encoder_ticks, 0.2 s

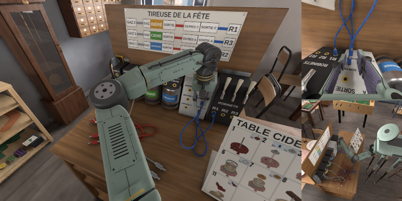R joints -52 102 77 97 -101 -90 -51, 774 -6 164, 17 -11 -98, -6 99 -13, 30. Torso joints 602. Base. Camera 235 32 563, 72 30 -63, 38 -92 0
1452,3211,2922,3147,898,1028,1471,30,602,0,0,2048

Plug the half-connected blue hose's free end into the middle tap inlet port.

1348,3112,2886,3182,837,1081,1504,30,603,0,0,2048
